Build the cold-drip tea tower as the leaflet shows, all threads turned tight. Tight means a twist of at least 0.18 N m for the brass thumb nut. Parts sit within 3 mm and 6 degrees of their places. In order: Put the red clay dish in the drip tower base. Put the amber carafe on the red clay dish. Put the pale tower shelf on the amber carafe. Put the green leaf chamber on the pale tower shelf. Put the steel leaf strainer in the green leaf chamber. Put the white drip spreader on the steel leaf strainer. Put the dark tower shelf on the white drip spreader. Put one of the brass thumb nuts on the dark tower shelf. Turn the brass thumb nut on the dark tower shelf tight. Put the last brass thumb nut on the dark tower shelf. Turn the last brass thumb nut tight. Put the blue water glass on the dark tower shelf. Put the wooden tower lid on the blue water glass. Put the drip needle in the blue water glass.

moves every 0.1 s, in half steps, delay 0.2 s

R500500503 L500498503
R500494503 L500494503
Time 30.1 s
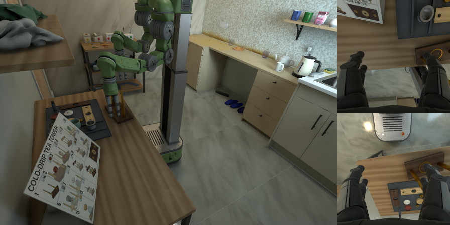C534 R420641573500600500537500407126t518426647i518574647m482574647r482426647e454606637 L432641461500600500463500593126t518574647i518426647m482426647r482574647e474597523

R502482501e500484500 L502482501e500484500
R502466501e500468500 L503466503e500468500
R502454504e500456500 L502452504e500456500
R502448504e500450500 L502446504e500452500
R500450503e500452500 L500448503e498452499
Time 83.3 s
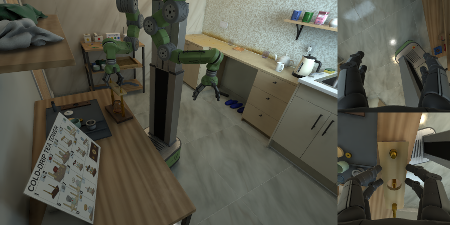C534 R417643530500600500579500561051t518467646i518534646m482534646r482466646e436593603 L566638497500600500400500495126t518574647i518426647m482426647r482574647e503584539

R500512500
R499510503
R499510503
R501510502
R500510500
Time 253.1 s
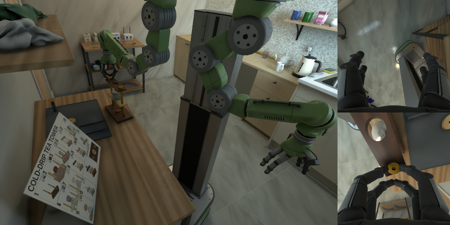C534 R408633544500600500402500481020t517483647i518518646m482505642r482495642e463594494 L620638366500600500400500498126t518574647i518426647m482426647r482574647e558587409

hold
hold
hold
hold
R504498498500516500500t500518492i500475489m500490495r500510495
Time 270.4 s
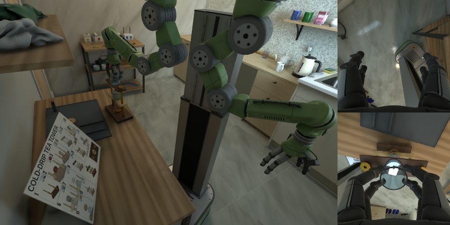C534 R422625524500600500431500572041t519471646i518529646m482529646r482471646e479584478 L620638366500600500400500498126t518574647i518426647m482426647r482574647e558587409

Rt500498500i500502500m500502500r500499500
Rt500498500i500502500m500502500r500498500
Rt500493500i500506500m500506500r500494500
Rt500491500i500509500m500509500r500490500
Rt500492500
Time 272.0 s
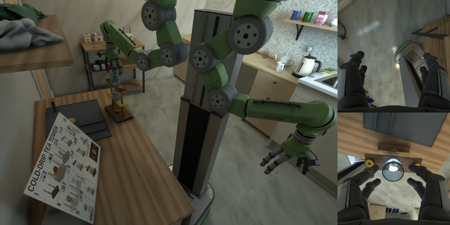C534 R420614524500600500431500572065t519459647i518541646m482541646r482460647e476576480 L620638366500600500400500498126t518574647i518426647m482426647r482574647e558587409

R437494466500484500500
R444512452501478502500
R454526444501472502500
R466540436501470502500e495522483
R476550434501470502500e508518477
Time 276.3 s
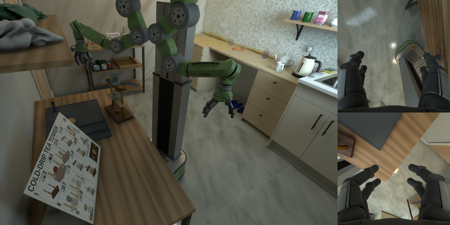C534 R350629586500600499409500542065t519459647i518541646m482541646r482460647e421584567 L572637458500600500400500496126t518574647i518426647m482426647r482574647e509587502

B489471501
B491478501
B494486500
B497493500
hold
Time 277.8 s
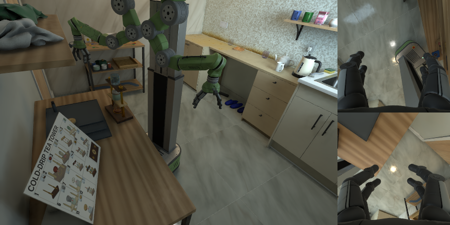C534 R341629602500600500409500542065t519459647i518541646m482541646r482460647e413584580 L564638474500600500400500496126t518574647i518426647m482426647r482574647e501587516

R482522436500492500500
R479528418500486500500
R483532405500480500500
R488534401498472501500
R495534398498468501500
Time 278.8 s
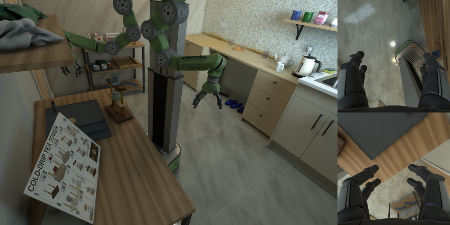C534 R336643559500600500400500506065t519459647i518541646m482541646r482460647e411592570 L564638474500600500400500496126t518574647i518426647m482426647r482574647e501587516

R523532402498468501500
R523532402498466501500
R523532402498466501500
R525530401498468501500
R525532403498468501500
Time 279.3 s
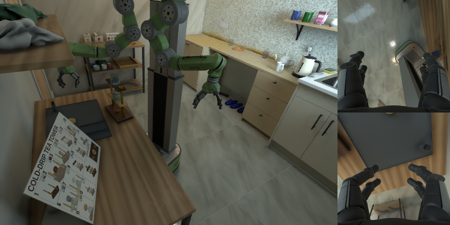C534 R341653532500600500403500475065t519459647i518541646m482541646r482460647e411594563 L564638474500600500400500496126t518574647i518426647m482426647r482574647e501587516

R525532403498466501500
R525530403498468501500
R523530404500470500500
R521528414497476499500
R518522428497484499500
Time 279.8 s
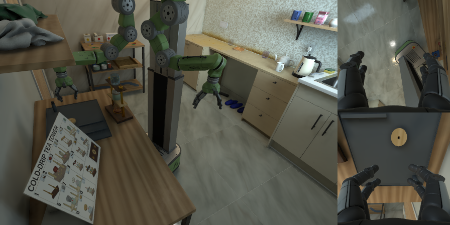C534 R348661505500600501415500447065t519459647i518541646m482541646r482460647e407594552 L564638474500600500400500496126t518574647i518426647m482426647r482574647e501587516

R514516449
R510510466498498501500
R507504484
hold
R501498502
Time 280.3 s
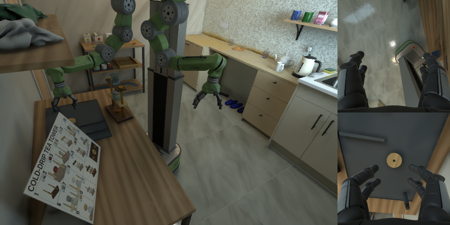C534 R352667489500600501421500439065t519459647i518541646m482541646r482460647e404593544 L564638473500600500400500496126t518574647i518426647m482426647r482574647e501587516

hold
hold
hold
R499496503
R499494503
hold
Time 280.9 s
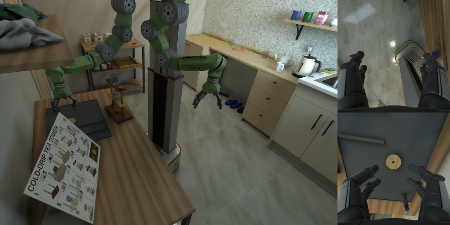C534 R352666489500600500421500439065t519459647i518541646m482541646r482460647e404593545 L564638474500600500400500496126t518574647i518426647m482426647r482574647e501587516

hold
R501500502500498500500
R503510501500494500500
R503524501500488500500
R503542501500484500500
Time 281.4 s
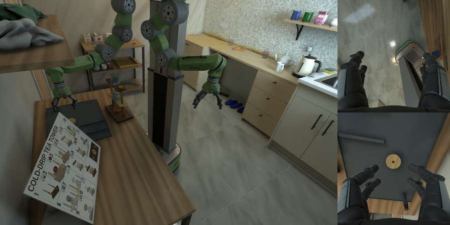C534 R351667490500600500422500438065t519459647i518541646m482541646r482460647e404593545 L564638474500600500400500496126t518574647i518426647m482426647r482574647e501587516

R503558501498484501500
R503568503498490501500
R503568503
R501554502
R501540502
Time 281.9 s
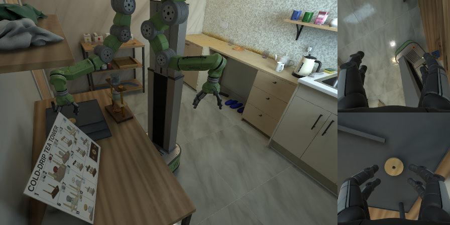C534 R352683490500600500429500430065t519459647i518541646m482541646r482460647e402595542 L564638474500600500400500496126t518574647i518426647m482426647r482574647e501587516

R501530502
R501522502
R500510500
R501502502
hold
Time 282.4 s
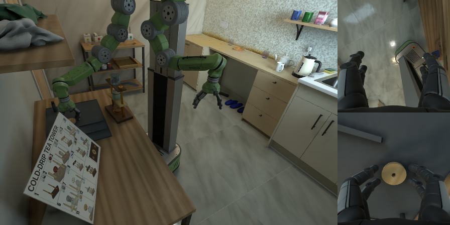C534 R352691490500600500429500430065t519459647i518541646m482541646r482460647e400594540 L564638474500600500400500496126t518574647i518426647m482426647r482574647e501587516

hold
Rt500503500i500497500m500497500r500503500
Rt500508500i500492500m500492500r500508500
Rt500512500i500488500m500488500r500512500
Rt500512500i500488500m500488500r500512500
Rt500510500i500489500m500489500r500511500
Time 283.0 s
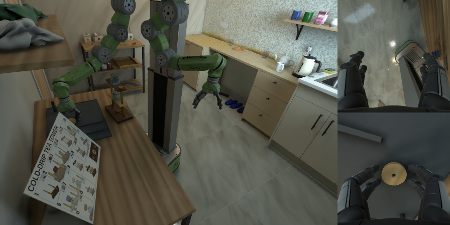C534 R352690490500600500429500430056t519464647i518536647m482536646r482464647e400595540 L564638474500600500400500496126t518574647i518426647m482426647r482574647e501587516

Rt500503499i500495499m500495499r500505499
Rt500506498i500489497m500489497r500510497
Rt500511496i500483495m500483495r500517495
R501496502
R501478502i500485496m500485496
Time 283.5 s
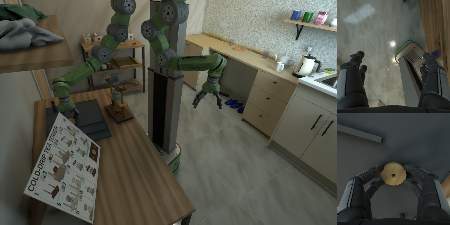C534 R352691490500600500429500430041t519472646i518529646m482528646r482471647e400595540 L564638474500600500400500496126t518574647i518426647m482426647r482574647e501587516

R499458498
R493432492
R485414485e496476495
R473408472
R465412462
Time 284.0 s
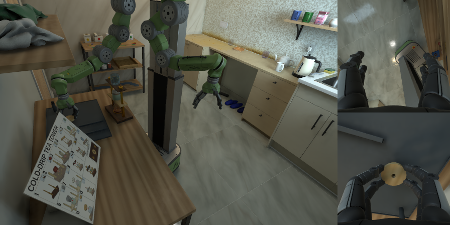C534 R351680488500600499429499430040t519473646i518528646m482528646r482472646e402593542 L564638474500600500400500496126t518574647i518426647m482426647r482574647e501586516

R464424461
R465436462
R473454472
R482468483
R493482492
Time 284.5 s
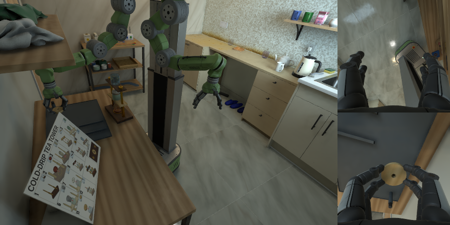C534 R342660478500600500429500430040t519473646i518528646m482528646r482472646e394583533 L564638473500600500400500496126t518574647i518426647m482426647r482574647e501586516

hold
hold
hold
hold
hold
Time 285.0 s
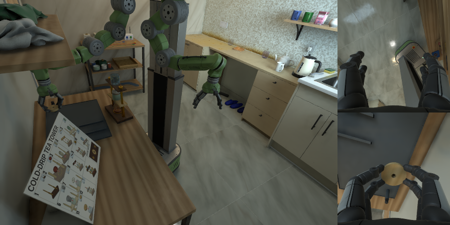C534 R340657477500600500429500430040t519473646i518528646m482528646r482472646e393581532 L564638474500600500400500496126t518574647i518426647m482426647r482574647e501586516

B497501500
B488502500
B474505499
B460507499
B450509499
B443510499
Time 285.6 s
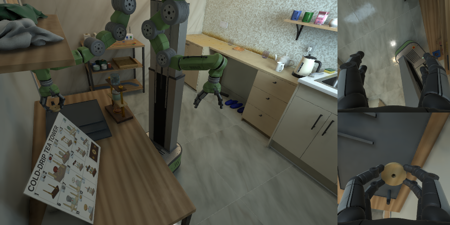C534 R344658481501600500429501430040t519473646i518528646m482528646r482472646e401582539 L568638477501600501400501496126t518574647i518426647m482426647r482574647e509586522

R507494506 B440511499
B439512499
B443511498
B449510498
B458507499
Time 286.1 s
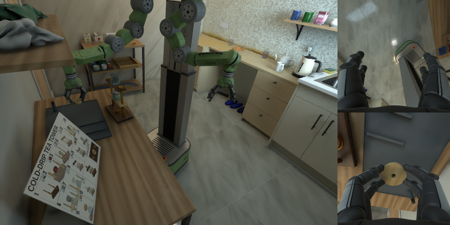C534 R370656503500600499428499430040t519473646i518528646m482528646r482472646e425581559 L594638499500600500400500496126t518574647i518426647m482426647r482574647e533586543

B469505500
B483503500
hold
hold
hold
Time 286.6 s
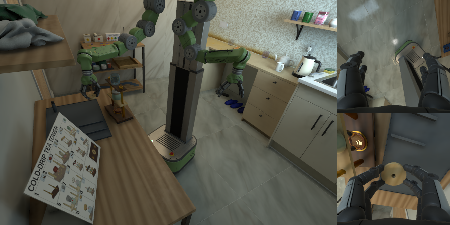C534 R384656515499600499428499430040t519473646i518528646m482528646r482472646e436581569 L608638510499600500400499496126t518574647i518426647m482426647r482574647e544586552

hold
hold
hold
hold
hold
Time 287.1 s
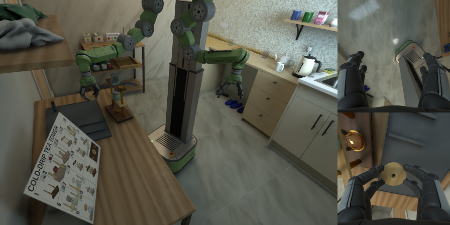C534 R382657513500600500428500430040t519473646i518528646m482528646r482472646e436581569 L606638508500600500400500496126t518574647i518426647m482426647r482574647e544586552

hold
hold
R503476501
R507450506
R512426508
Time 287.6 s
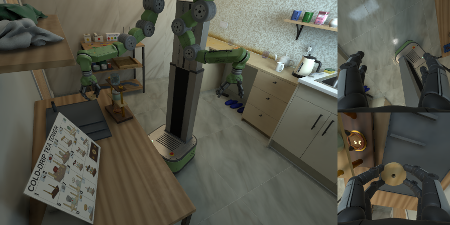C534 R383657514500600500428500430040t519473646i518528646m482528646r482472646e436581569 L606638509500600500400500496126t518574647i518426647m482426647r482574647e544586552

R517410510500498500500
R521398509500496500500
R525398509502494499500
R532400510502494499500
R542404513501494497500
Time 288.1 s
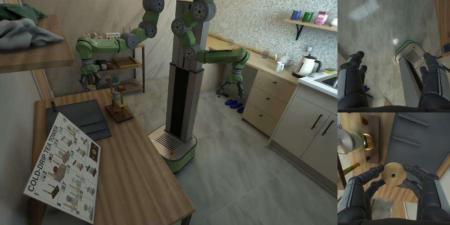C534 R387634515499600499430499429040t519473646i518528646m482528646r482472646e440578572 L607638509500600500400500496126t518574647i518426647m482426647r482574647e544586552

R556414515501494497500e530462514
R570426518502494499500
R581448522504494498500
R587468522
R582490520501498497500t499509498i501484496m501485496r501516496
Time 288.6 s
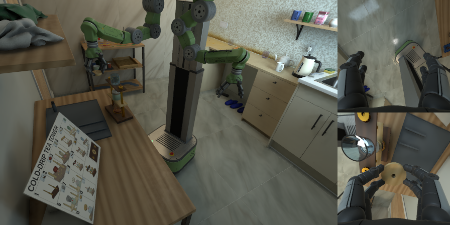C534 R401612519499600499434498425040t519473646i518528646m482528646r482472646e450571578 L607638509500600500400500496126t518574647i518426647m482426647r482574647e544586552

R574504517501498497500i501484496m501485496r501516496
R556510514i501485496m501485496r501516496
R539510510502498499500i501485496m501485496r501516496
R520506507i501485496m501485496r501516496
Ri501485496m501485496r501516496
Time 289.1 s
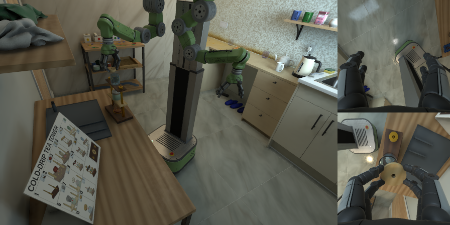C534 R419611523500600500435500424040t519472646i518528646m482528646r482472646e460573585 L607638509500600500400500496126t518574647i518426647m482426647r482574647e544586552

Ri501485496m501485496r501516496
Ri501485496m501485496r501516496
Ri501485496m501485496r501516496
Ri501485496m501485496r501516496
R502500504i501485496m501485496r501516496
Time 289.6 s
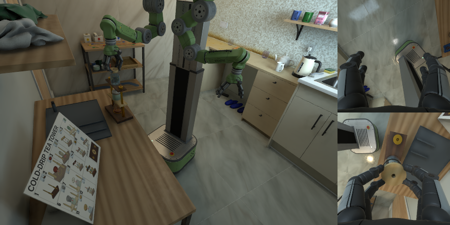C534 R421611523500600500436500424040t519472646i518528646m482528646r482472646e460573585 L607638509500600500400500496126t518574647i518426647m482426647r482574647e544586552

R502504504i501485496m501485496r501516496
Ri501485496m501485496r501516496
Ri501485496m501485496r501516496
R501498502i501485496m501485496r501516496
Ri501485496m501485496r501516496
Ri501485496m501485496r501516496
R503504503i501485496m501485496r501516496
R504508505497500499500i501485496m501485496r501516496
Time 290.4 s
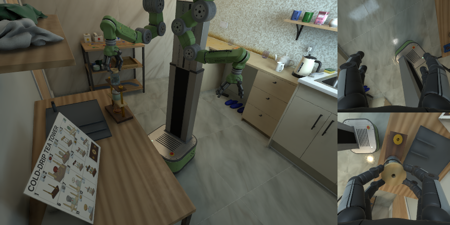C534 R421612524500600500436500424040t519472646i518528646m482528646r482472646e460574585 L607638509500600500400500496126t518574647i518426647m482426647r482574647e544586552

R503508503i501485496m501485496r501516496
R502508504i501485496m501485496r501516496
R501508502i501485496m501485496r501516496
R501510502i501485496m501485496r501516496
R501510502i501485496m501485496r501516496
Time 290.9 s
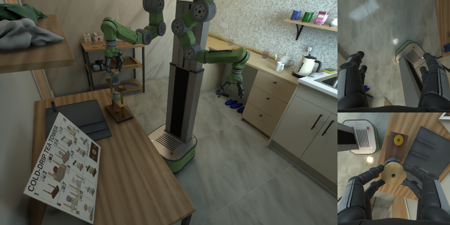C534 R422615524500600499436500424040t519472646i518528646m482528646r482472646e461576586 L607638509500600500400500496126t518574647i518426647m482426647r482574647e544586552

R501508502i501485496m501485496r501516496
R501506502i501485496m501485496r501516496
R502508504i501485496m501485496r501516496
R502510504
R501510502
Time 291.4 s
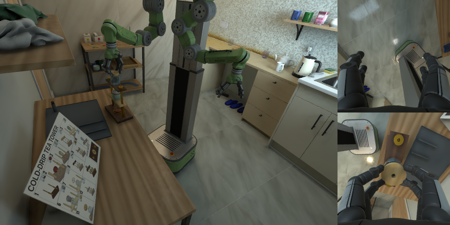C534 R422617524500600499436500424040t519472646i518528646m482528646r482472646e461578586 L607638509500600500400500496126t518574647i518426647m482426647r482574647e544586552

R501508502
R501506502
R501506502
hold
R501496502
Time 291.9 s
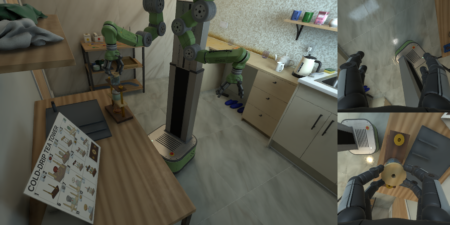C534 R422619524500600499436499424040t519472646i518528646m482528646r482472646e461579586 L607638509500600500400500496126t518574647i518426647m482426647r482574647e544586552

hold
hold
hold
hold
hold
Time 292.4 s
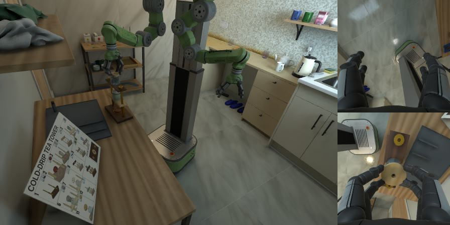C534 R422619524501600499436500424040t519472646i518528646m482528646r482472646e461579586 L607638509500600500400500496126t518574647i518426647m482426647r482574647e544586552

Rt500505499i501492498m501492498r501509498
R501496502t500501500i500499500m500499500r500501500
Rt500499500i500501500m500501500r500499500
Rt500498500i500501500m500501500r500499500
Rt500498500i500502500m500502500r500498500
Rt500498500i500502500m500502500r500498500
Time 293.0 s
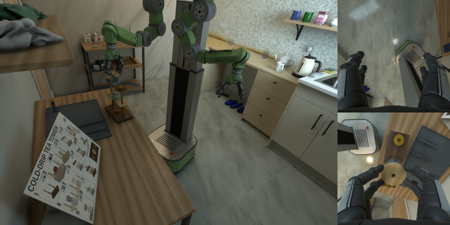C534 R422618524500600499436500424043t519471647i518530646m482530646r482470647e461578586 L607638509500600500400500496126t518574647i518426647m482426647r482574647e544586552

Rt500492500i500508500m500508500r500492500
Rt500490500i500510500m500510500r500490500
hold
hold
hold
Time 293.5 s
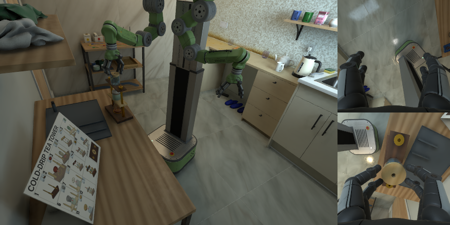C534 R422618524500600499436500424060t519462647i518538647m482538646r482462647e461578586 L607638509500600500400500496126t518574647i518426647m482426647r482574647e544586552

hold
R500490504
R502472504
R497456503
R489448505
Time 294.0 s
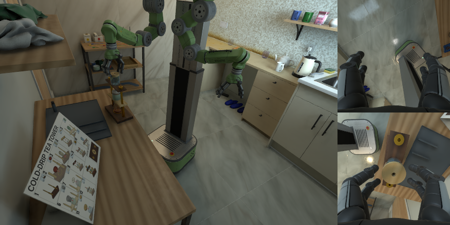C534 R422616524500600499436500424065t519459647i518541646m482541646r482459647e461577586 L607638509500600500400500496126t518574647i518426647m482426647r482574647e544586552

R472450510500496500500
R449458517500490500500
R424470525501484502500
R407490532501476502500
R401510539500470500500
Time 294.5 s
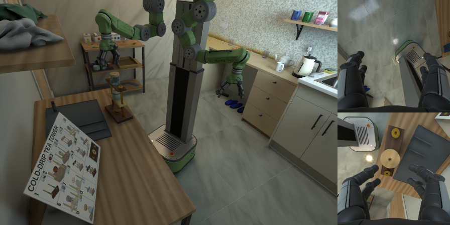C534 R411604527500600499441500419065t519459647i518541646m482541646r482459647e456567584 L607638509500600500400500496126t518574647i518426647m482426647r482574647e544586552

R406528544500466500500
R411544546501466502500
R422558546501466502500e467518509
R429568549499464503500e473520513
R438574548499464503500
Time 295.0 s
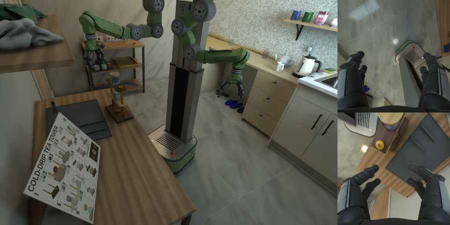C534 R386613538501600500468500405065t519459647i518541646m482541646r482459647e444569585 L606638509500600500400500496126t518574647i518426647m482426647r482574647e544586552

R444580547499464503500
R448584546499464503500
R449586545501464502500
R450586547502466504500
R448586546500466504500
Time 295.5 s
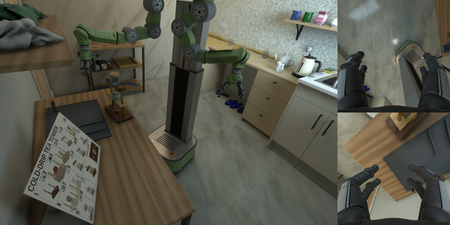C534 R370635550501600500501500400065t519459647i518541646m482541646r482459647e437575588 L607638509500600500400500496126t518574647i518426647m482426647r482574647e544586552

R448584546499466503500
R449576543499470503500
R453568539499478503500
R461558531499486503500
R474542522
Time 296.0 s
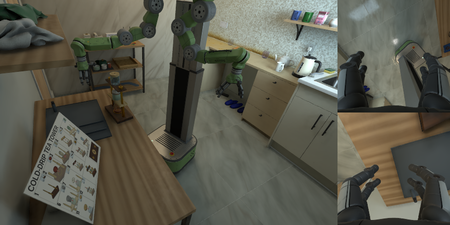C534 R356656562501600500528500404065t519459647i518541646m482541646r482459647e426579590 L606638509500600500400500496126t518574647i518426647m482426647r482574647e544586552

R488526514501498502500
R498510505
R501500502
hold
hold
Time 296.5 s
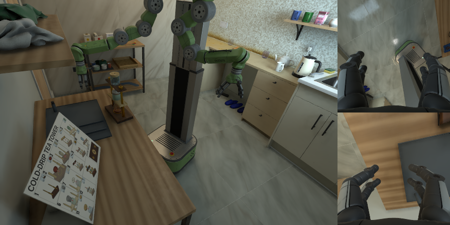C534 R352662565500600500531500405065t519459647i518541646m482541646r482459647e422579591 L606638509500600500400500496126t518574647i518426647m482426647r482574647e544587552

hold
hold
R502498499
hold
R502498499
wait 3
B505498502
B515493505
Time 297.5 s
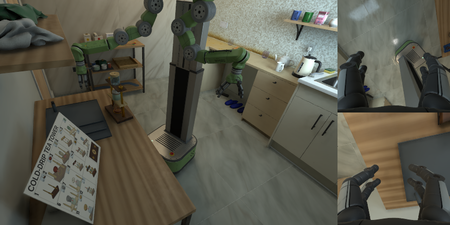C534 R352662565500600500531500405065t519459647i518541646m482541646r482459647e422579591 L607638509500600500400500496126t518574647i518426647m482426647r482574647e544587552

B526487509
B536483512
B544480515
B550477517
B552476518
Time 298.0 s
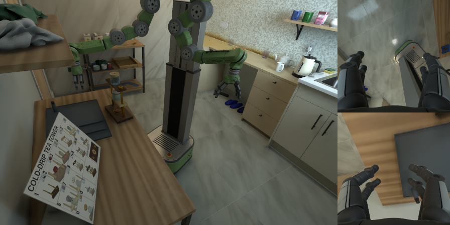C534 R341661555499600500534500406065t519459647i518541646m482541646r482459647e407578580 L598638506499600500400499493126t518574647i518426647m482426647r482574647e531586545

B552476518
B550477517
B545479516
B537483513
B528487510
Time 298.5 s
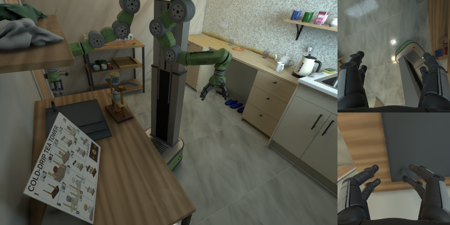C534 R316663529500600500540500408065t519459647i518541646m482541646r482459647e381579559 L574638497500600500401500487126t518574647i518426647m482426647r482574647e507587533

B517492506
B507497502
hold
hold
hold
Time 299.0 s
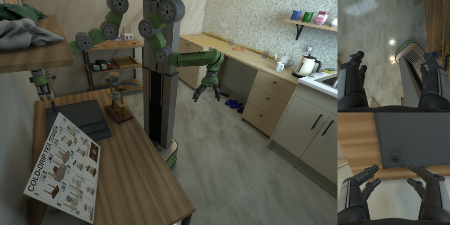C534 R306663518500600500542500409065t519459647i518541646m482541646r482459647e374579553 L566638493500600500401500484126t518574647i518426647m482426647r482574647e500587528

hold
hold
hold
hold
hold
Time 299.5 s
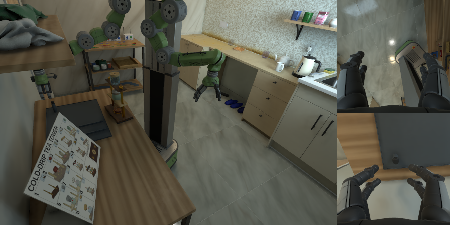C534 R307662519500600500542500409065t519459647i518541646m482541646r482459647e374579552 L567638493500600500401500485126t518574647i518426647m482426647r482574647e500586529

hold
R505498503500502500500t500503500i500497500m500497500r500503500
R502502501500504500500t500509500i500491500m500491500r500509500
R500504500500506500500t500512500i500488500m500488500r500512500
R501504502500506500500t500512500i500488500m500488500r500512500
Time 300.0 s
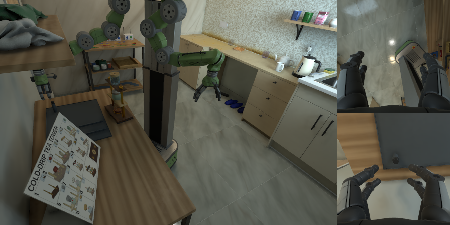C534 R308662519500600500542500409063t519461647i518540646m482540646r482460647e374579552 L567638493500600500401500484126t518574647i518426647m482426647r482574647e500587528

R502502501500506500500t500502500i500497500m500497500r500504500
R503500503500506500500t500506499i500491498m500491498r500509498
R503498503500506500500t500503500i500496500m500496500r500504500
R502500501500506500500t500505499i500495499m500495499r500505499
R502500501500506500500t500500501i500500501m500500501r500500501
